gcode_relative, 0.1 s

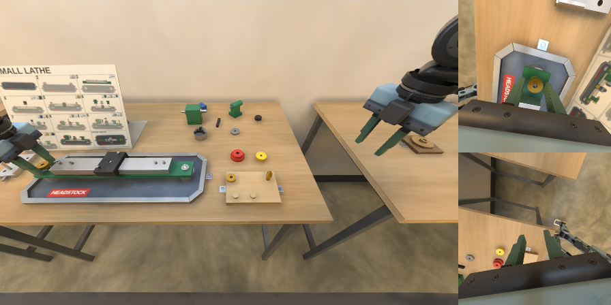R 466 -337 190, 1 1 -100, -89 -46 -1, 37. L 501 578 69, 1 -1 -100, 100 4 1, 40. Base. Head 0 46. Camera 198 0 441, 69 0 -72, 0 -100 0

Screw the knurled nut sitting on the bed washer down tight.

T2 G91 G1 X0.6 Y0.5 Z0.4 A-0.1 B0.0 C13.0 S40.4
